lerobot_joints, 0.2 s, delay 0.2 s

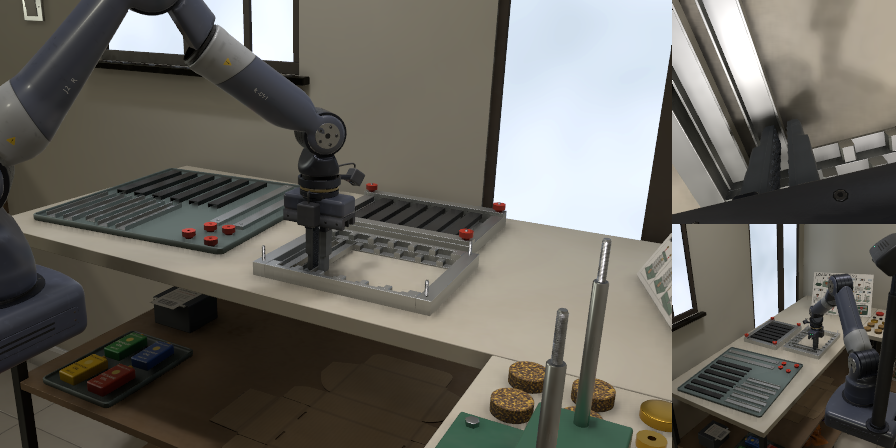R joints 41 49 77 0 54 -42, 442 -335 17, -1 0 -100, 1 -100 0, 10. Torso joints 511. Base. Camera -505 -889 445, 83 46 -31, 49 -87 1
{"j1.pos": 41.2, "j2.pos": 49.4, "j3.pos": 77.3, "j4.pos": -0.1, "j5.pos": 53.6, "j6.pos": -41.8, "grip.pos": 9, "t1.pos": 511.2, "forward.pos": 0.0, "left.pos": 0.0, "turn_left.pos": 0.0}

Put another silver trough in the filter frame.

{"j1.pos": 41.1, "j2.pos": 48.2, "j3.pos": 77.4, "j4.pos": -0.1, "j5.pos": 54.7, "j6.pos": -41.7, "grip.pos": 15, "t1.pos": 511.3, "forward.pos": 0.0, "left.pos": 0.0, "turn_left.pos": 0.0}
